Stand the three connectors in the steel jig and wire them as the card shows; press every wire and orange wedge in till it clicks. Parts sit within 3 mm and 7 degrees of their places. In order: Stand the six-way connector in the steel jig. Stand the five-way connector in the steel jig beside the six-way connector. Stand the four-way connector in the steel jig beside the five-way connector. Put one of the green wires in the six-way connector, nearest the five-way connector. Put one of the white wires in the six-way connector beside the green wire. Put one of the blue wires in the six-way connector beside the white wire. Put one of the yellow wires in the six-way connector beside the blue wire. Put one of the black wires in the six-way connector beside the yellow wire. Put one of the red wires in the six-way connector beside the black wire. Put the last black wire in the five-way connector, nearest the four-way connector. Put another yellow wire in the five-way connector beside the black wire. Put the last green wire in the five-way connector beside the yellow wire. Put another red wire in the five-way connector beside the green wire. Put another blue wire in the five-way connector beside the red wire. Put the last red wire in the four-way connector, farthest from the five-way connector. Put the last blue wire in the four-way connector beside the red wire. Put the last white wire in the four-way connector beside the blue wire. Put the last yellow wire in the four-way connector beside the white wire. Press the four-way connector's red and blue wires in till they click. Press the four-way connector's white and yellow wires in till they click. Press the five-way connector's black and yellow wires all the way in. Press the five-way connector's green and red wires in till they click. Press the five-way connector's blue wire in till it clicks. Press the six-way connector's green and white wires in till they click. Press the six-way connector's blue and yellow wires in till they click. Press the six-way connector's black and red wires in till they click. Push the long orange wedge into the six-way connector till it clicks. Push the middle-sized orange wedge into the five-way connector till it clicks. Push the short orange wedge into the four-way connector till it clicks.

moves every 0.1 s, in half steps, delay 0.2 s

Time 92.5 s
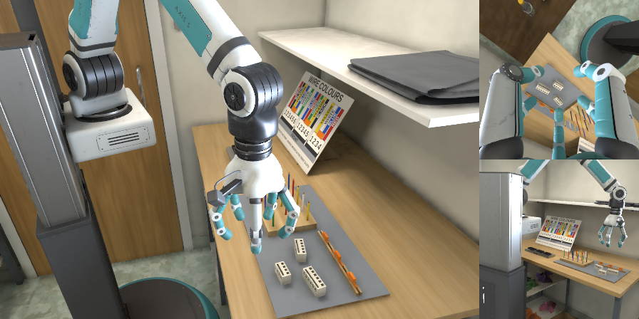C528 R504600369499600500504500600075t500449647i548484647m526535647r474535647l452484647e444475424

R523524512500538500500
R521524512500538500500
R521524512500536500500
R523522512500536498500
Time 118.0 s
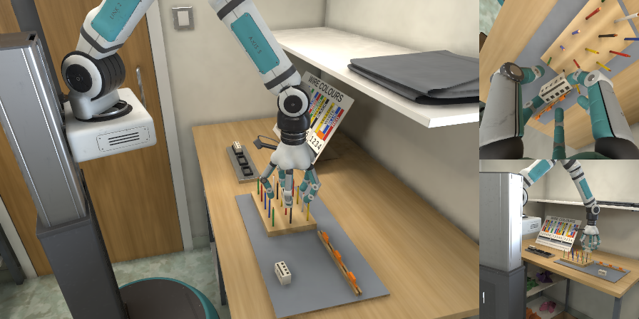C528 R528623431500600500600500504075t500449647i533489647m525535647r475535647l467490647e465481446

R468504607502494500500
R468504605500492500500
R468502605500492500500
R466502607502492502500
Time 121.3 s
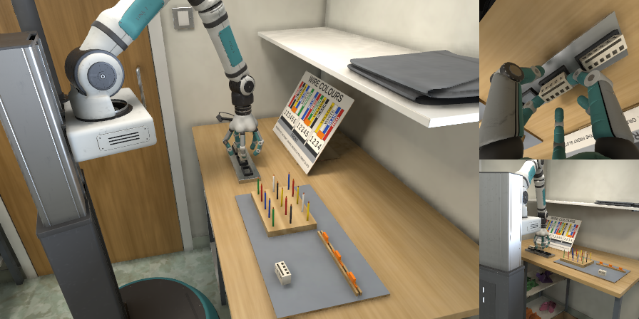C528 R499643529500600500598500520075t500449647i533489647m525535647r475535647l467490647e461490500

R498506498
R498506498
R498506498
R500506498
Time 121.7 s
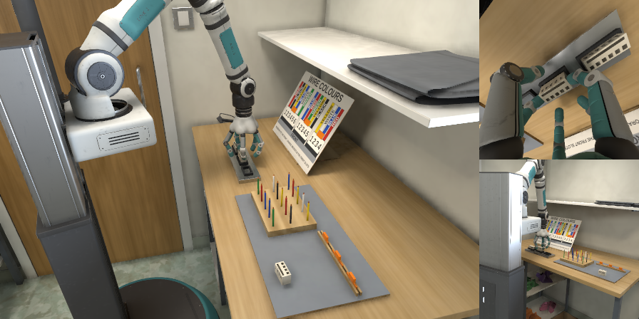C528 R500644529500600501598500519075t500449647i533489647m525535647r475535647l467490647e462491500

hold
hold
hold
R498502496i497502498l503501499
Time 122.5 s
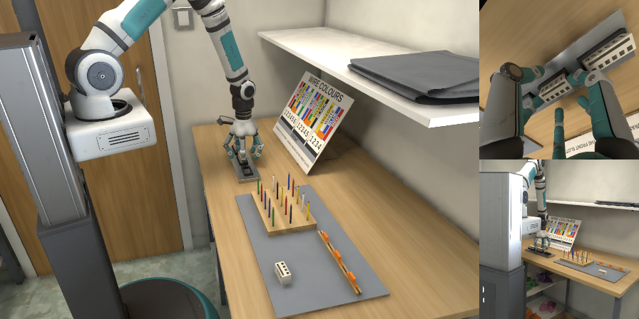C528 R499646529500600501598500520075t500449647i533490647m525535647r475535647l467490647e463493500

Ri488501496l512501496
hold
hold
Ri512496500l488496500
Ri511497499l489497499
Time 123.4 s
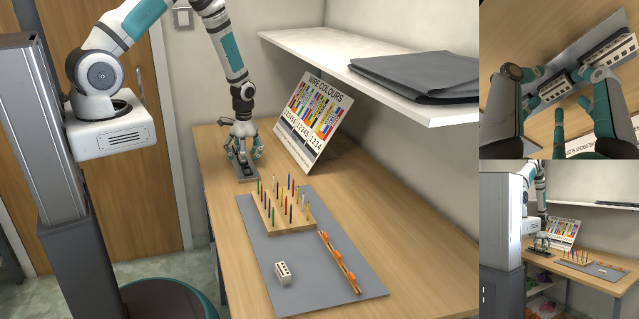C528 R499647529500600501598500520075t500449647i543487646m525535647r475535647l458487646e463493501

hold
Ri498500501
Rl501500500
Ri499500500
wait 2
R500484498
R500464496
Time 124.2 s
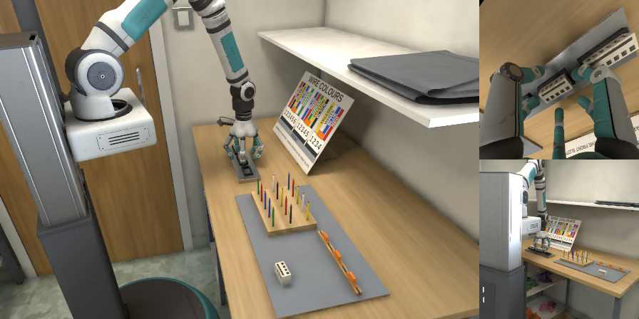C528 R499647529500600501598500520075t500449647i543486647m525535647r475535647l457486647e463493501

R501434486
R502418470
R507428439
R515452411500498500500
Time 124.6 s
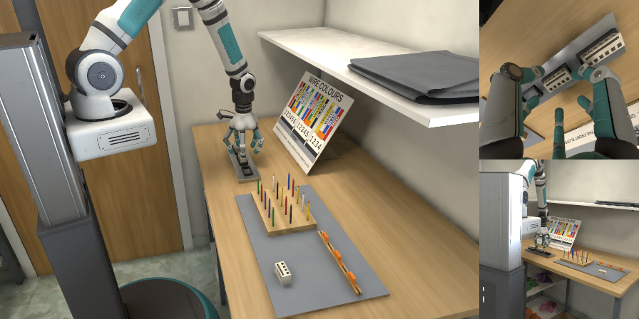C528 R500637528500600501598500520075t500449647i543486647m525535647r475535647l457486647e460488498

R518476392
R517492386500498500500
R515498386498498500500
R515498386498498500500
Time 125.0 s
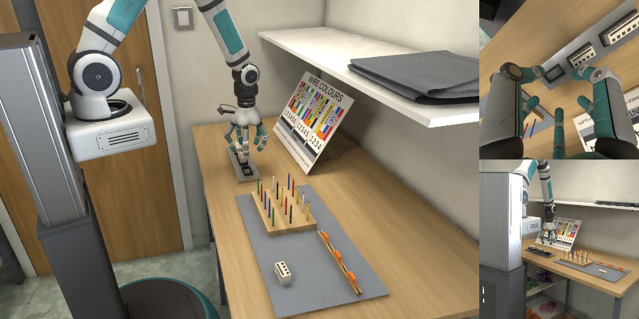C528 R503629508500600502598500521075t500449647i543486647m525535647r475535647l457486647e456479485

R517498386498496500500
R517498386
R517498386498498500500
R517498386498496500500
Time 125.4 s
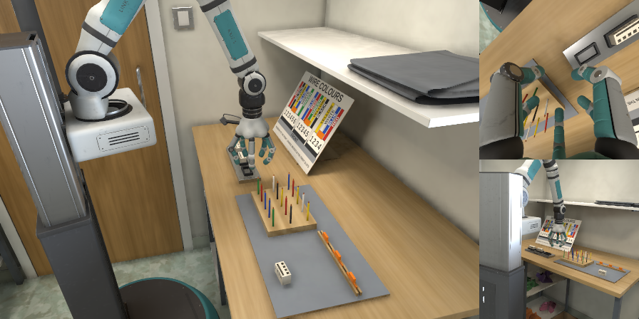C528 R506628484499600501597500523075t500449647i543486647m525535647r475535647l457486647e458477473

R517498386
R517498386498496498500
R517498386
R517498386498498500500
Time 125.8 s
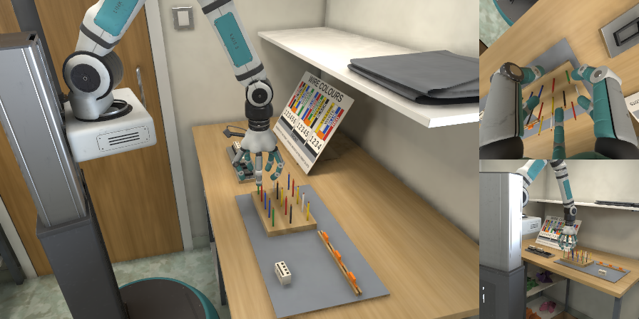C528 R510628460499600501597500525075t500449647i543486647m525535647r475535647l457486647e460477460

R517498386498498500500
R517498386
R517498388498498498500
R515498388498496500500
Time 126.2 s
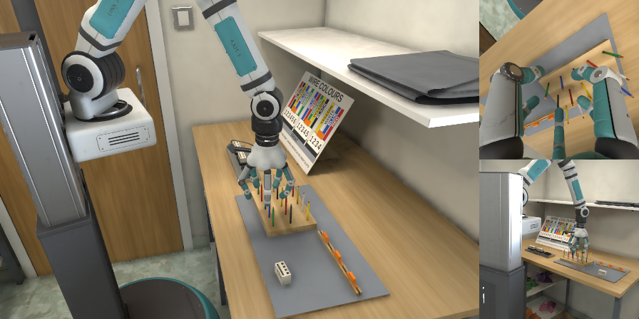C528 R514628436500600501596500527075t500449647i543486647m525535647r475535647l457486647e462479448

R515498388
R515500388
R515506388
R514518395
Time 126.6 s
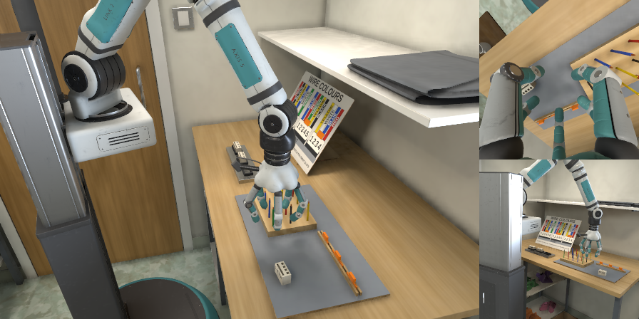C528 R518628411499600501596500529075t500449647i543486647m525535647r475535647l457486647e463482436

R512542419
R508562447
R504556476
R499534492498500498500
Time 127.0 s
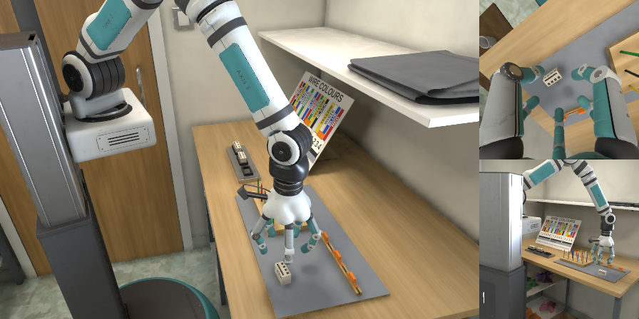C528 R521635391499600501596501529075t500449647i543486647m525535647r475535647l457486647e466491424

R498514500
hold
hold
hold
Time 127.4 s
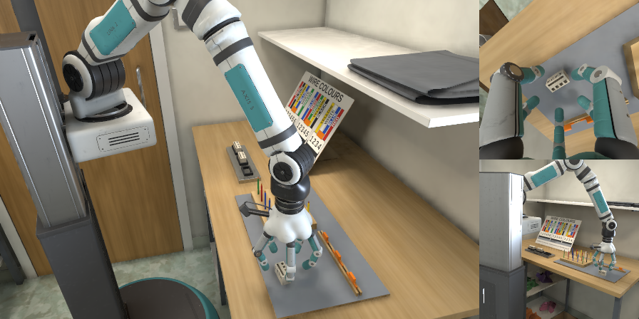C528 R521642389500600500596500529075t500449647i543486647m525535647r475535647l457486647e469497421

hold
hold
hold
R496496504
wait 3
R498506502
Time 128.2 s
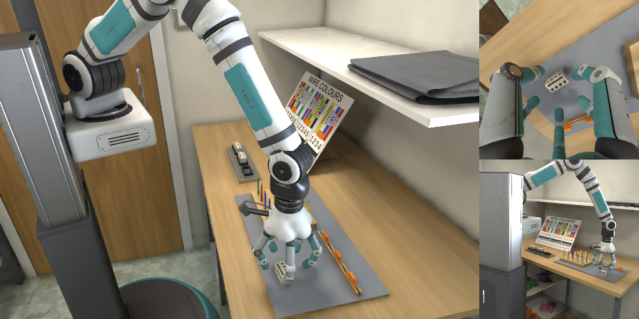C528 R521641390500600500596500529075t500449647i543486647m525535647r475535647l457486647e469497421

R498514502
R498524502
R498528502
R496526502
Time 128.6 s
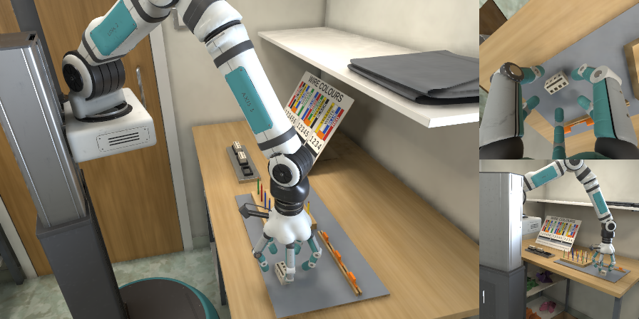C528 R521644390500600500596500529075t500449647i543486647m525535647r475535647l457486647e470498421

R496518502
R498508502
hold
hold
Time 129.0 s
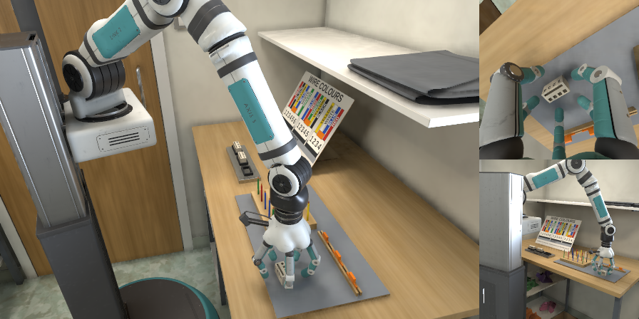C528 R521649390500600500596500529075t500449647i543486647m525535647r475535647l457486647e472502419

hold
Ri497501501l503501501
hold
Ri497501501l503501501
Ri496501500l504501500
Ri495501500l505502500
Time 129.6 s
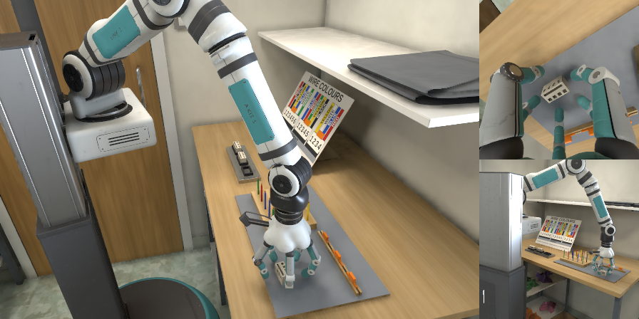C528 R521649390500600500596500529075t500449647i541487648m525535647r475535647l459487648e472502419

Ri495501500l505502500
Ri495502500l505502500
Ri495502500l505502500
Ri494502499l506502499
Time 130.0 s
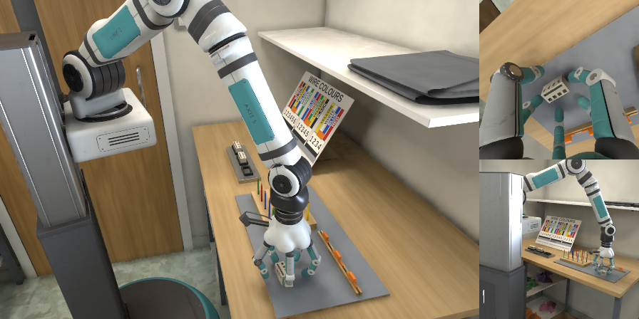C528 R521649390500600500596500529075t500449647i536488648m525535647r475535647l464488648e472502419

Ri494502499l506502499
Ri495502499l506502499
hold
hold
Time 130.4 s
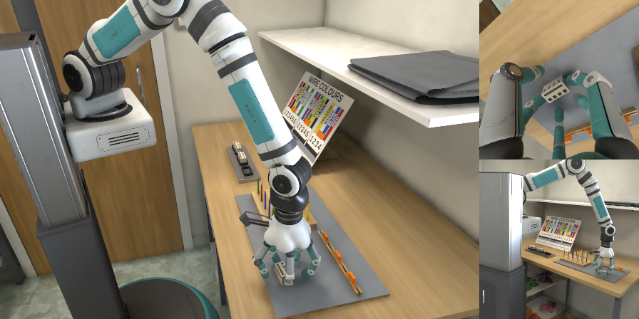C528 R521649390500600500596500529075t500449647i530490647m525535647r475535647l470490647e472502419

R498484500i496500499l504501499
R496466502i494500499l505501498
R495440510i493500498l507500498
R494422523500498500500i493500498l508500498
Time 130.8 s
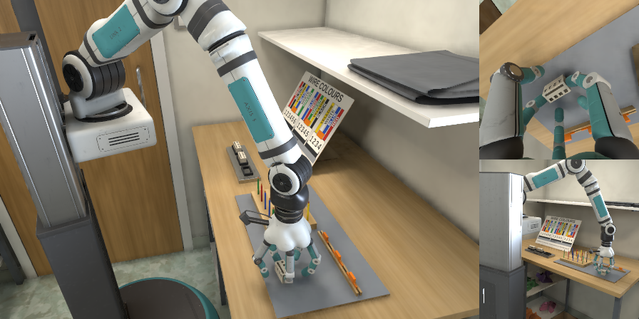C528 R521647390500600500596500529075t500449647i529491647m525535647r475535647l472491647e472501420

R492416545i492500497l508500497
R489424567500502500500l508500497
R485446587
R484468598
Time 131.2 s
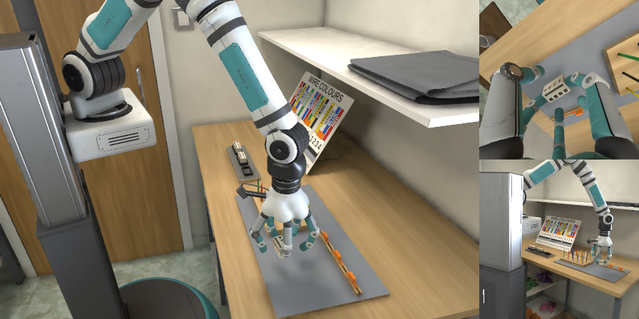C528 R520631397500600500596500529075t500449647i528491647m525535647r475535647l472491647e466490426

R482484604500502500500
R482490606
R482492606502502500500
R482492604502504500500
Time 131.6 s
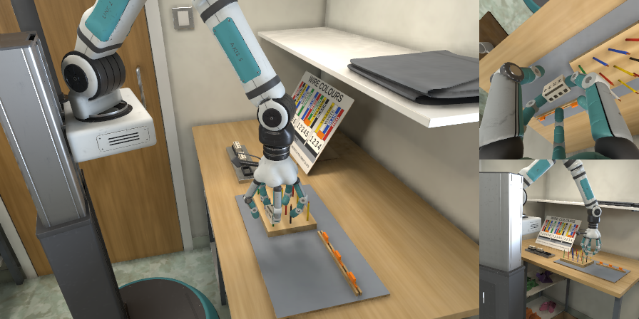C528 R517625418500600499596500527075t500449647i528491647m525535647r475535647l472491647e461481438

R482492604
R482492606502502500500
R484492606502504500500
R484494604
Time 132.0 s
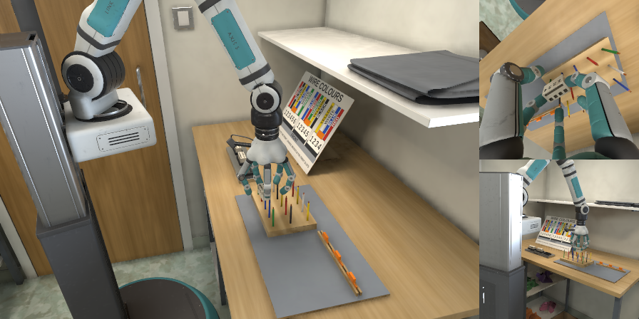C528 R513624441500600499597500525075t500449647i528491647m525535647r475535647l472491647e459476449

R482494604502502502500
R482492604502502500500
R482492604502502500500
R482492604502502500500
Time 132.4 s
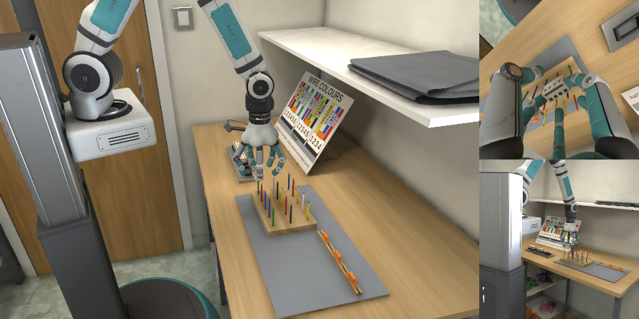C528 R510623464500600499597500523075t500449647i528491647m525535647r475535647l472491647e456474460

R484492604502502500500
R484492604502502500500
R484494604
R484502600
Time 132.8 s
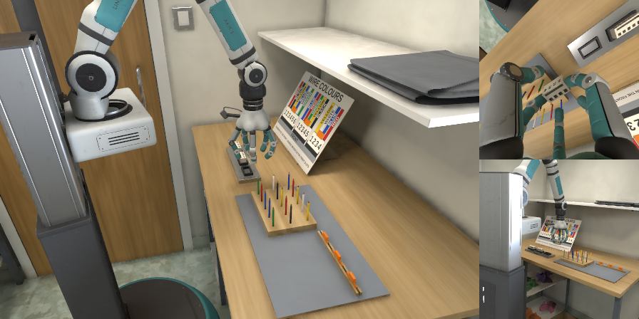C528 R507621486500600499598500521075t500449647i528491647m525535647r475535647l472491647e453473470

R487530585
R491560565
R495580535
R497584508
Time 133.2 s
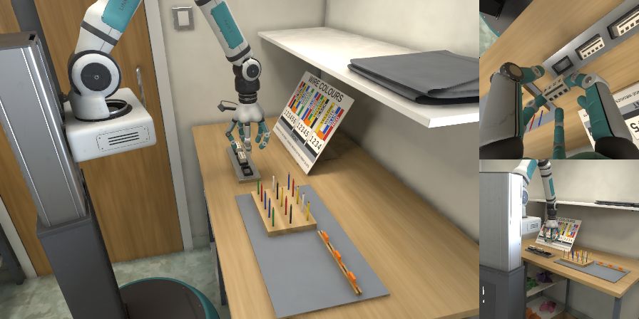C528 R503625506500600499598500521075t500449647i528491647m525535647r475535647l472491647e453475481

R500564496
R500540496500502500500
R500516498
hold
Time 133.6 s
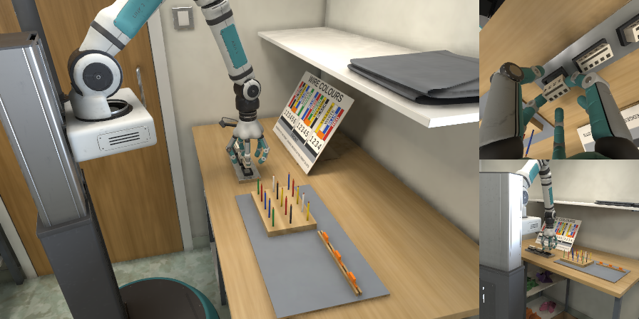C528 R503641509500600500598500521075t500449647i528491647m525535647r475535647l472491647e463486488

hold
hold
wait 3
R500500494
hold
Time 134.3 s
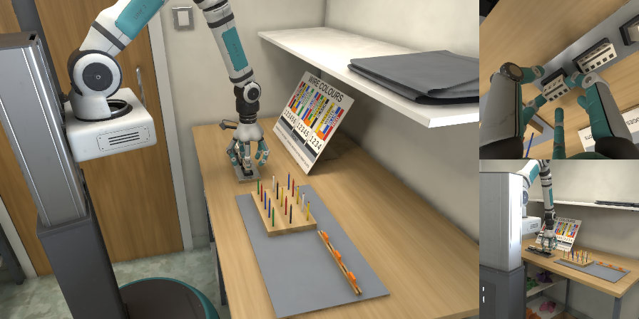C528 R503642509500600499598500520075t500449647i528491647m525535647r475535647l472491647e465487489

hold
hold
R498500496504500500500
R498502496506502500500
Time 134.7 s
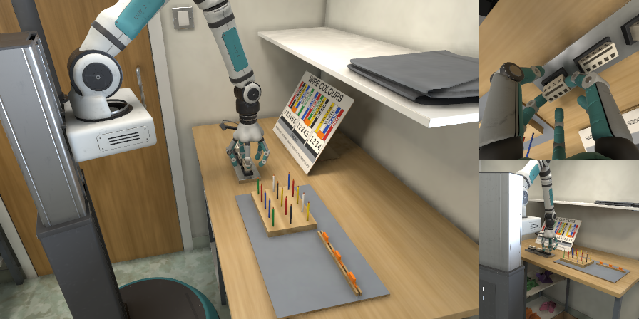C528 R503643509500600499598500520075t500449647i528491647m525535647r475535647l472491647e465488489

R498504496
R498506498
R498506498
R500506498
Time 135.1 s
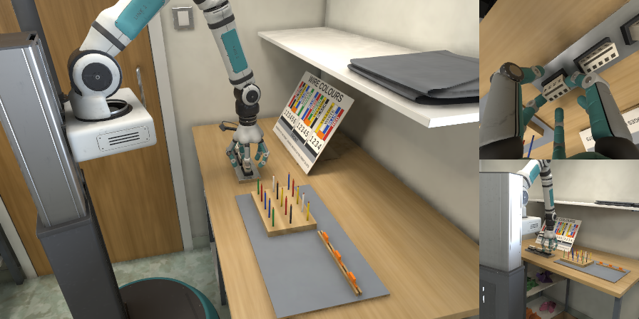C528 R503644509500600502598500519075t500449647i528491647m525535647r475535647l472491647e465488488

R500506498
R500504498
R500502498
hold
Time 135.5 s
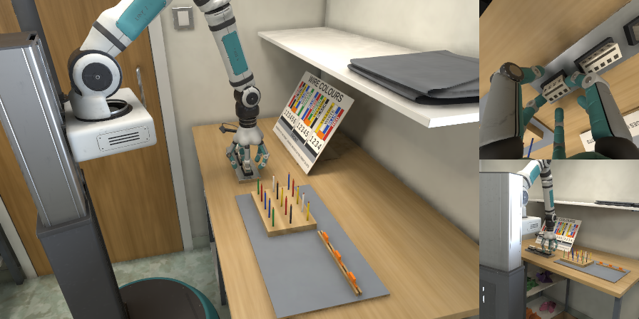C528 R503645509500600502598500519075t500449647i528491647m525535647r475535647l472491647e466489489

hold
hold
R498502498i498501499l501501499
R498506498i497502498
R500508498l502502499
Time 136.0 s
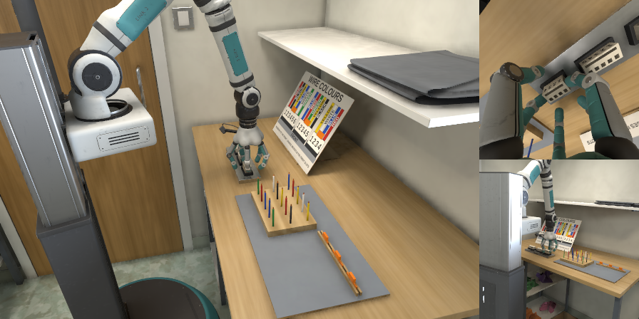C528 R503646509500600502598500519075t500449647i528491647m525535647r475535647l472491647e467489489

R500504498i495502498l504501498
Ri495501498l506501498
Ri494500498l508500498
hold
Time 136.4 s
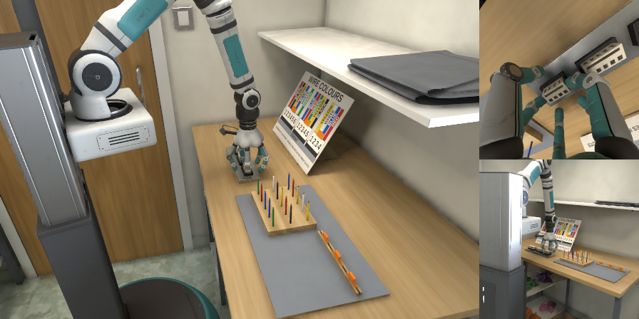C528 R503647509500600502598500519075t500449647i528492646m525535647r475535647l471492647e468490489

hold
Ri511497500l490497499
Ri509498498l491498498
Ri509498498l491499498
